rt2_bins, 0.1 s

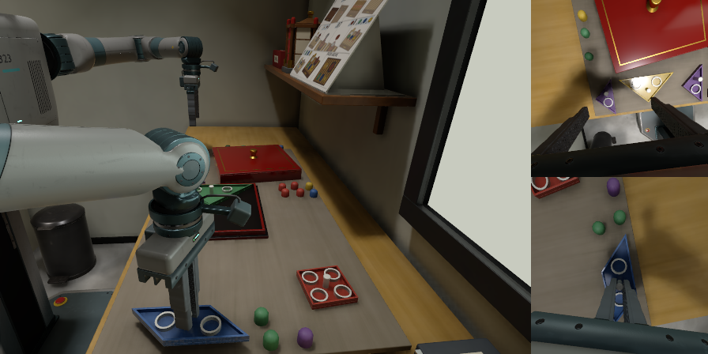R 532 -445 854, 0 0 -100, -36 -93 0, 13. L 469 400 971, 0 0 -100, 0 -100 0, 128. Base. Camera 598 -800 1247, 12 91 -40, 99 -12 4

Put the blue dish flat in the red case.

0 132 145 137 128 128 112 239 128 128 128 128 128 128 0 128 128 128
